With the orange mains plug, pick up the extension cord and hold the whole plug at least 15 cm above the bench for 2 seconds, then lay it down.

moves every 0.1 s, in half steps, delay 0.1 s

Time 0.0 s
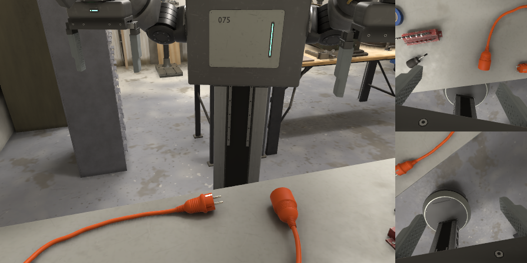C528 R457545398500600500401500513110e423475450 L572544355500600500401500513110e606477408

hold
R509504495500492500500
R522512485500478500493e523488491
R538522472500462500500e544478485
R555532463500446500495e556482471
R563540458500438500500e556498457
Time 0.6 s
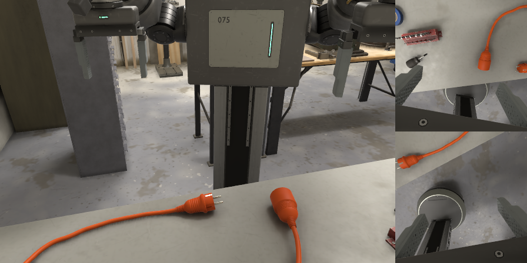C528 R462548394500600500400500493098e427473448 L572545355500600500401500513110e606477408

R564546456500434500496e551510450
R558550457498434498500e549518450
R559552459498434498495
R555554461498436500500
R553558464498436500496
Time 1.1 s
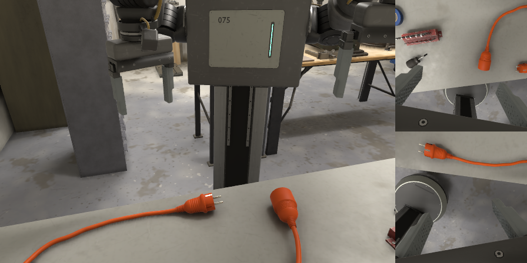C528 R478561383500600500421500438089e442475435 L572545355500600500401500513110e606477408

R550564466500436500500
R546568467500436498495e537546452
R542570469500436498500e534548455
R538574472498434500496e534548458
R533572477498438500500e531548463
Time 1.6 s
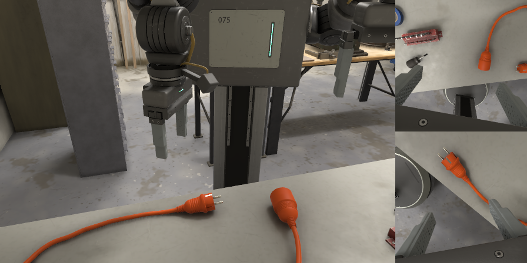C528 R491581374500600501475500403076e455487420 L572544355500600500401500513110e606477408

R528566482498444500500e519554467
R518552487500456498500e511544476
R511540492500468498500e508530485
R506524497498482500500
hold
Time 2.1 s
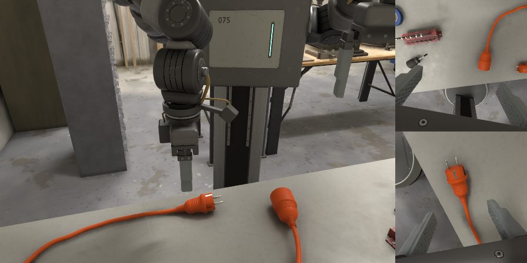C528 R496593370500600500511500401076e459497415 L572545355500600500401500513110e606477408

hold
hold
R500502498
R506518499
R512538500
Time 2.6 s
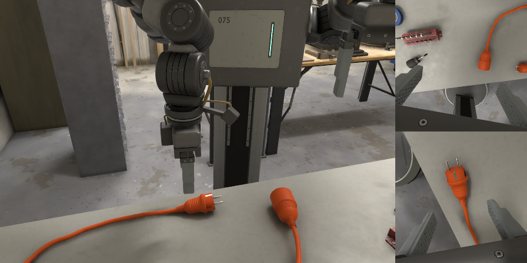C528 R497595370500600500511500401076e459498414 L572544355500600500401500513110e606477408

R514560502
R514572502
R512568502
R506556501e500552484
R502540502e494542489
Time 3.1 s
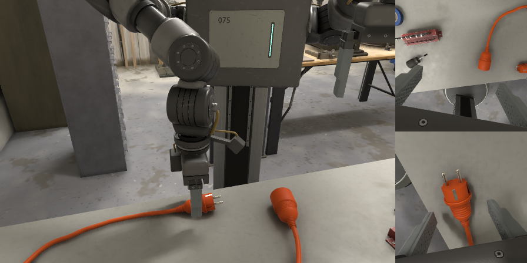C528 R500611371500600500511500401076e461510409 L572545355500600500401500513110e606477408

R502526500
R500512500
hold
hold
R500500500
R500500500502500500460
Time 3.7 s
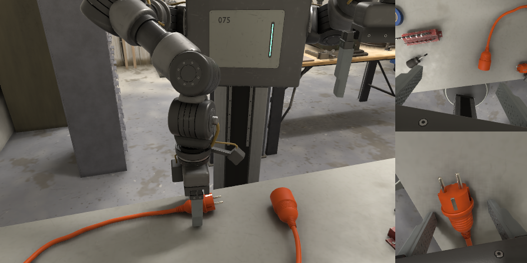C528 R500615371500600500511500401076e461514409 L572544355500600500401500513110e606477408

R500500500502500500460
R500500500500500500460
R500500502500500500460
R500500502500500500460
hold
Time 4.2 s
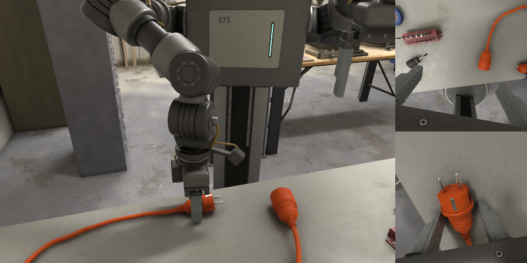C528 R500615371500600500511500401044e461514408 L572545355500600500401500513110e606477408

hold
hold
R500496500
R500484500
R500464500
R498438500
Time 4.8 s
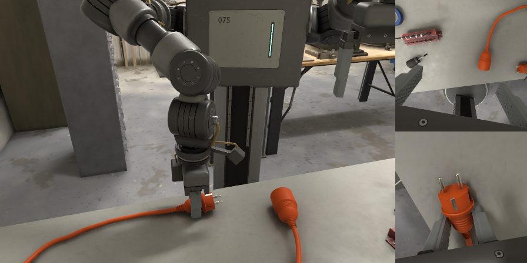C528 R500613371500600501511501401030e461512409 L572545355500600500401500513110e606477408

R496418499
R492406499
R490402500e494434527
R486398498e494432529
R482400499e497436531
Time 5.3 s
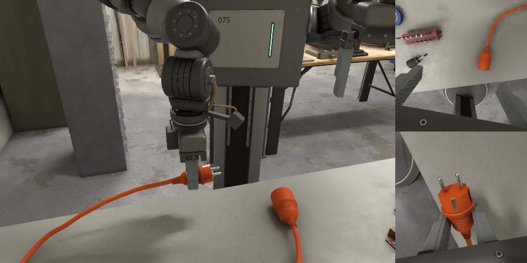C528 R499593370500600500511500401030e459500414 L572545355500600500401500513110e606477408

R480406499e497442531
R477416497e500450528
R481432497
R488454498
R494476499
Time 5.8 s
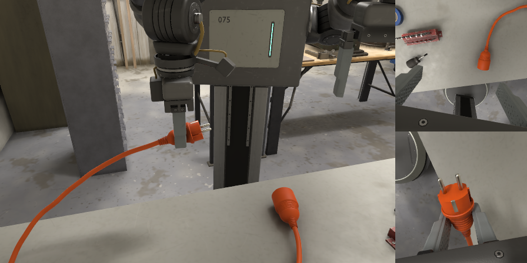C528 R493570370500600500511500401031e458486421 L572544355500600500401500513110e606477408

hold
hold
hold
hold
hold
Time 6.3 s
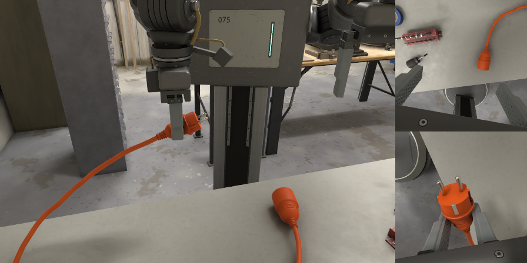C528 R493567370500600501511501401030e458484422 L572545355500600500401500513110e606477408

hold
hold
hold
hold
hold
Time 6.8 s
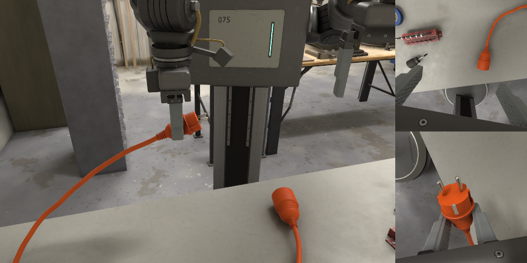C528 R493567370500600501511501401030e458484422 L572545355500600500401500513110e606477408

hold
hold
hold
hold
hold
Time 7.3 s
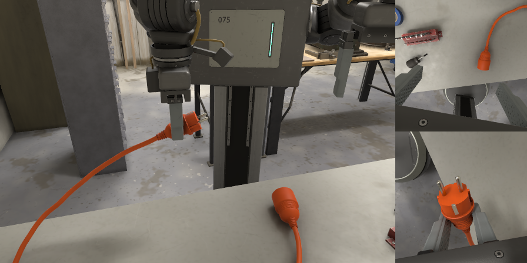C528 R493567370500600501511501401030e458484422 L572545355500600500401500513110e606477408

hold
hold
hold
hold
hold
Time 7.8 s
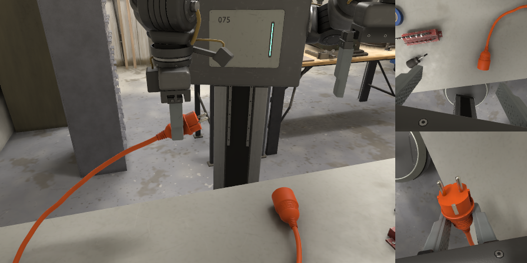C528 R493567370500600501511501401030e458484422 L572545355500600500401500513110e606477408

hold
hold
hold
R506522501
R515550504
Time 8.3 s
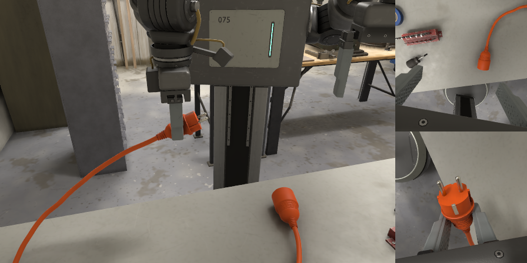C528 R493567370500600500511500401030e458485421 L572544355500600500401500513110e606477408

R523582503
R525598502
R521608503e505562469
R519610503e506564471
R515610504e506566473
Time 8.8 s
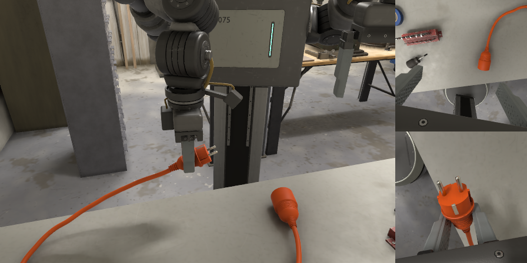C528 R498588370500600501511501401030e459497415 L572545355500600500401500513110e606477408

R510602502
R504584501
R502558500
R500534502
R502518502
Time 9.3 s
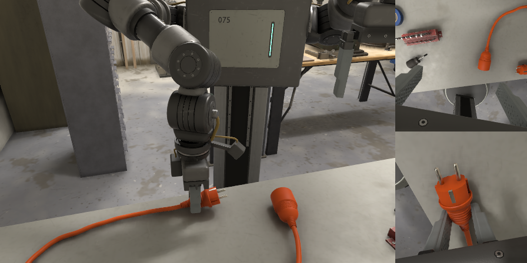C528 R500613371500600501511501401018e461513409 L572545355500600500401500513110e606477408

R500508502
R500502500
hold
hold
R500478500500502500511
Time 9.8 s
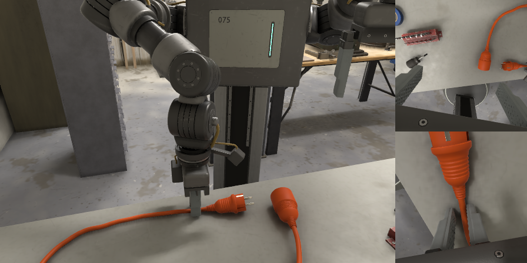C528 R500615371500600501511501401018e461514408 L572545355500600500401500513110e606477408

R502452502500504500533
R510422502500508500500
R519406503500510500540
R533416505500508500534
R545438505500508500527
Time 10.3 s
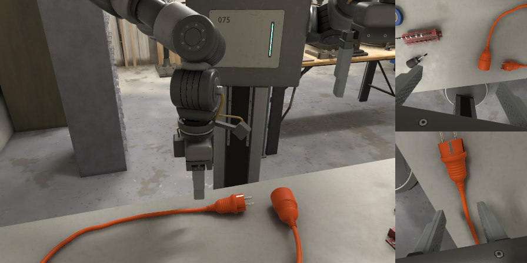C528 R504596371500600500505500400062e462503412 L572544355500600500401500513110e606477408

R547468505500506500500
R539488504500504500500e533490501
R523500503
hold
hold
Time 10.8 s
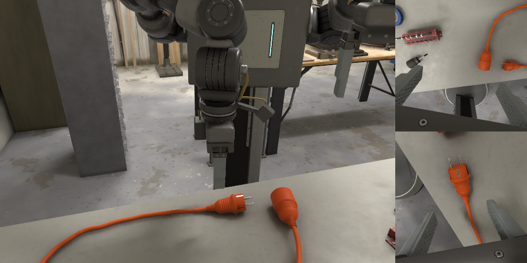C528 R512592372500600500502500400074e468500412 L572545355500600500401500513110e605477408

hold
R508520499
R516542496
R519566495500498500500
R517576493
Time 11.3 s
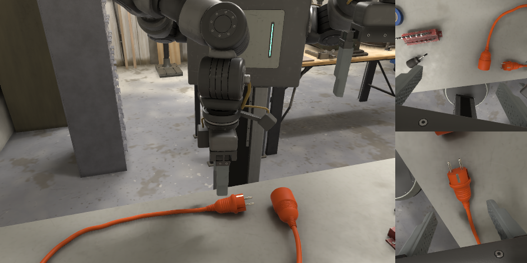C528 R514600371500600500502500400074e471506410 L572544355500600500401500513110e606477408

R512574496500498500500
R508562497500498500500
R504544499
R502528502500498500500
R500512500
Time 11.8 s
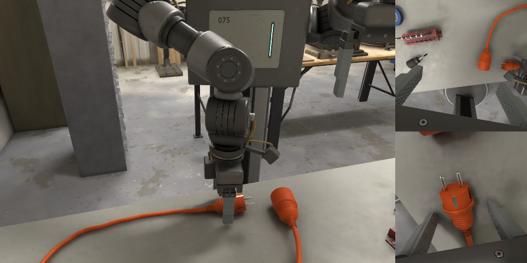C528 R516615371500600501504501400074e474517407 L572544355500600500401500513110e606477408

hold
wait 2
R500500500500500500460
R500500500500500500460
R500500500500500500460
R500500500500500500460
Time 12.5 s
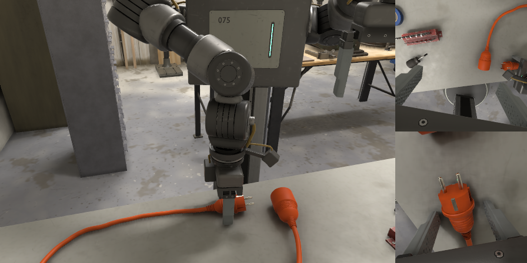C528 R516615371500600501504501400051e474517407 L572544355500600500401500513110e606477408

hold
hold
hold
hold
R498490502
R498474502
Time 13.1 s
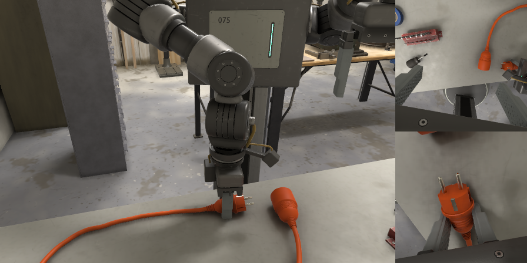C528 R516615371500600501504501400030e474517407 L572545355500600500401500513110e606477408

R498452500e497460509
R498428500
R496410501
R492404501
R486400498
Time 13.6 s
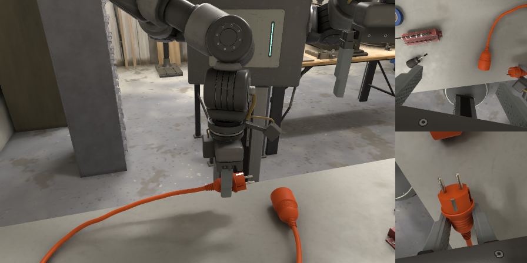C528 R515596371500600500504500400030e472504410 L572545355500600500401500513110e606477408

R484400498
R480402499e495434531
R480408501
R480422501
R484442498
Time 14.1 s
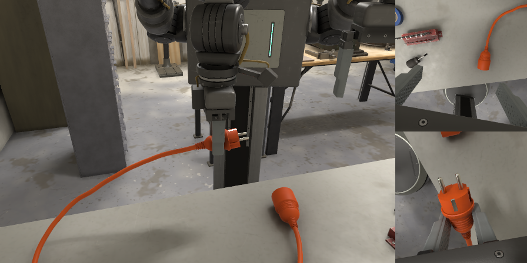C528 R511574370500600500504500400031e470491416 L572544355500600500401500513110e606477408

R488466500
R496486499
hold
hold
hold
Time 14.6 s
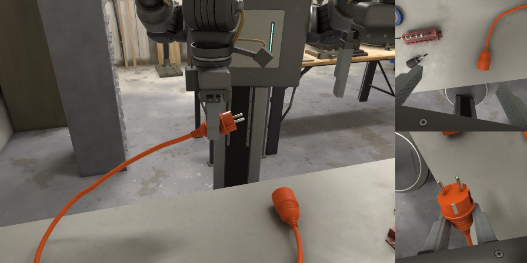C528 R509567370500600501504501400030e470486419 L572545355500600500401500513110e606477408

hold
hold
hold
hold
hold
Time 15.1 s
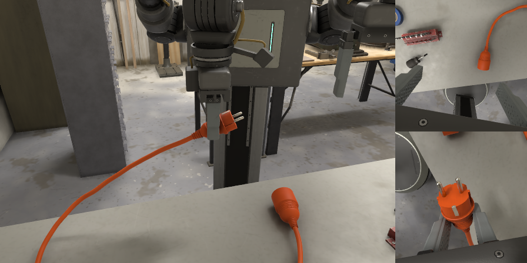C528 R509568370500600501504501400030e470486419 L572545355500600500401500513110e606477408

hold
hold
hold
hold
hold
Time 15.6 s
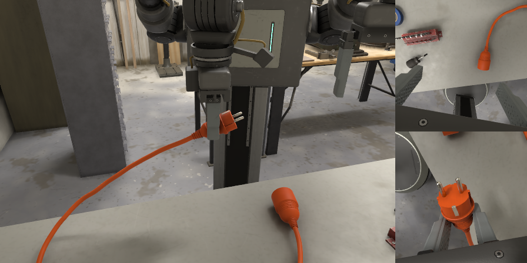C528 R509568370500600501504501400030e470486419 L572545355500600500401500513110e606477408

hold
hold
hold
hold
hold
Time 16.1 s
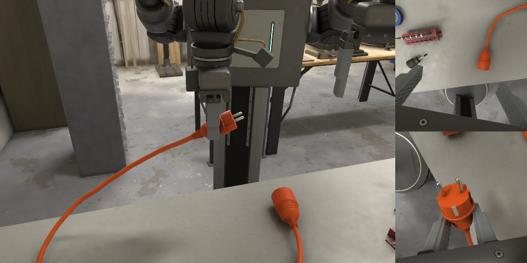C528 R509568370500600501504501400030e470486419 L572545355500600500401500513110e606477408

hold
hold
hold
hold
hold
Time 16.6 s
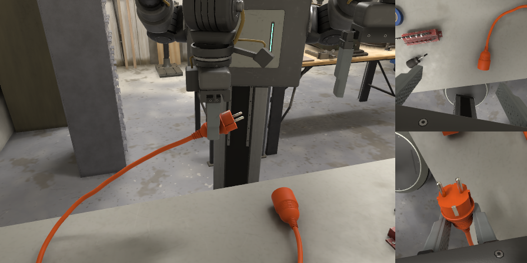C528 R509568370500600501504501400030e470486419 L572545355500600500401500513110e606477408

R490522501
R482550503
R474580502498500500500
R470600502
R472608504e468560476
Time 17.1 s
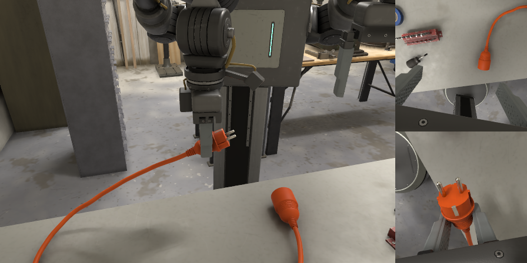C528 R504583371500600500504500400030e463495415 L572544355500600500401500513110e606477408

R478608503e478562477
R484608502e486568476
R488602502e493564479
R492586501
R496558501
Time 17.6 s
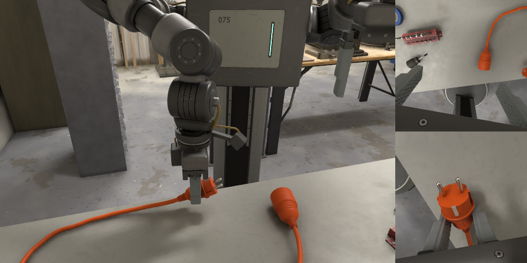C528 R500610371500600500504500400030e460511409 L572545355500600500401500513110e606477408

R500534500
R500520502
hold
hold
hold
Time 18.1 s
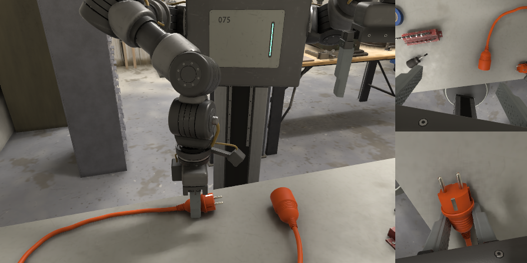C528 R500615371500600500504500400030e460515408 L572544355500600500401500513110e606477408

R500502500500500500534
hold
hold
R500500500
hold
hold
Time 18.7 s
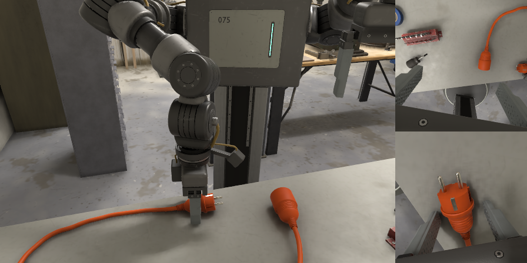C528 R500615371500600500504500400064e460515408 L572545355500600500401500513110e606477408

R498482500
R498450500
R496418501
R492396501
R486390500e492426527
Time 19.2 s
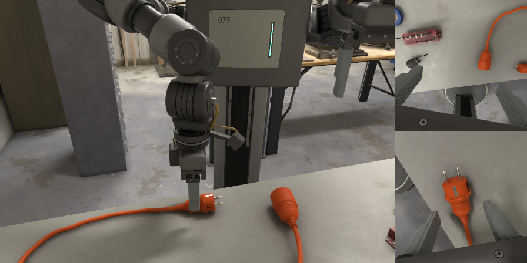C528 R499600371500600499504499400064e458505411 L572545355500600500401500513110e606477408

R484392498502500500500e495426531
R486420500
R492460501
hold
R500500498
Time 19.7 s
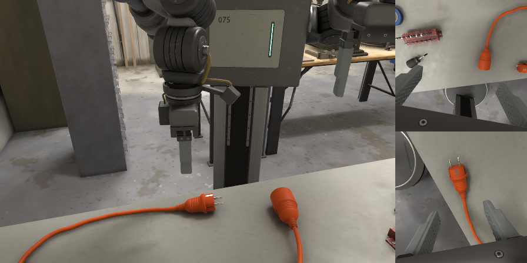C528 R496584371500600500504500400064e457494416 L572544355500600500401500513110e606477408

hold
hold
hold
hold
hold
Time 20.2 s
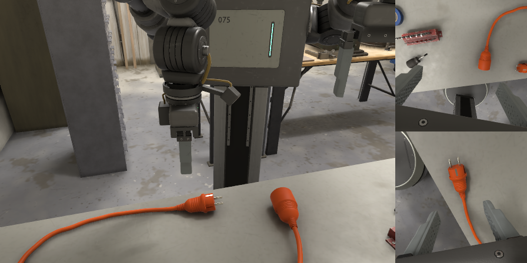C528 R496584371500600500504500400064e457494416 L572544355500600500401500513110e606477408

hold
hold
hold
hold
hold
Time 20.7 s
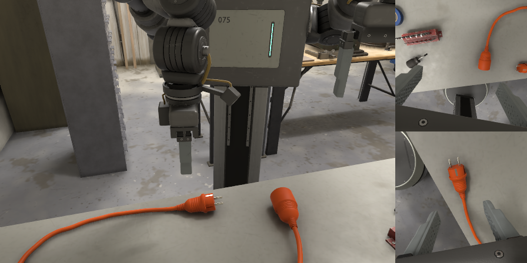C528 R496584371500600500504500400064e457494416 L572544355500600500401500513110e606477408

done
